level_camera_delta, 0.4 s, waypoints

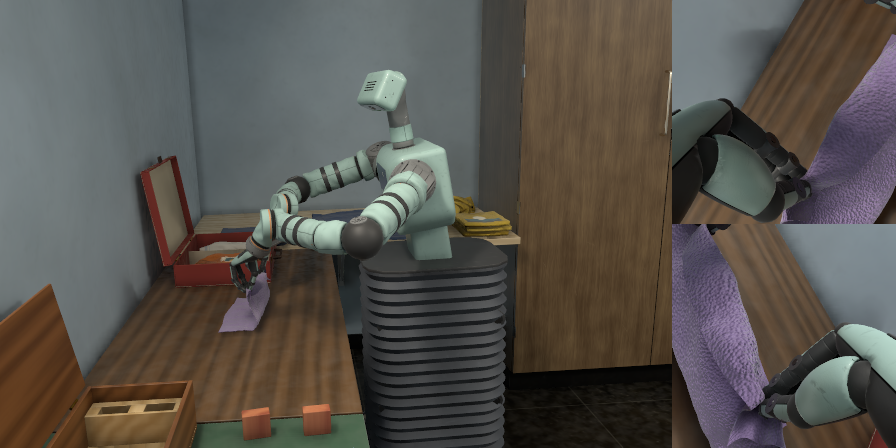R -240 525 1661, 2 100 1, -90 2 -43, 0, tips 12 33 105, 18 41 105, 4 42 106. L -255 516 1501, 1 100 -1, 95 -1 -32, 0, tips 13 -27 103, 18 -36 103, 4 -36 104. Base. Camera 625, -1 23 97, 100 3 0

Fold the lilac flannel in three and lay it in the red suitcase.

R468524501502500494500t503524489i498485493m499492496 L466526500498499494500t503476490i498515491m500508495 B500500500
